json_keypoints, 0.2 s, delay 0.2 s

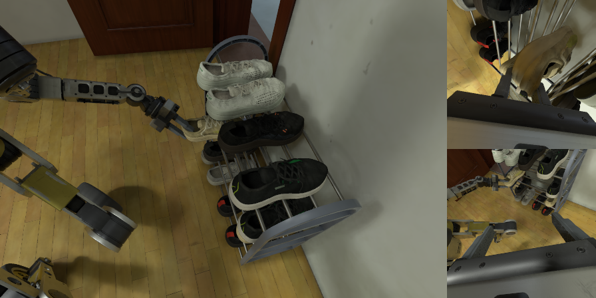R 346 -41 781, -7 77 -63, 100 3 -8, 110. L 189 498 428, 84 12 -53, 46 37 81, 33. Camera 514 117 1108, -23 48 -85, 88 48 4
{"right": {"points": [354.5, -134.0, 856.9, 281.3, -43.0, 786.4, 410.9, -39.2, 776.6]}, "left": {"points": [88.1, 483.8, 492.4, 201.0, 507.5, 449.8, 176.3, 487.8, 406.9]}}

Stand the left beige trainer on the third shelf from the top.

{"right": {"points": [354.3, -134.3, 856.9, 281.2, -43.2, 786.3, 410.7, -39.4, 776.6]}, "left": {"points": [38.6, 412.5, 495.0, 149.3, 416.7, 443.8, 125.1, 402.2, 409.5]}}
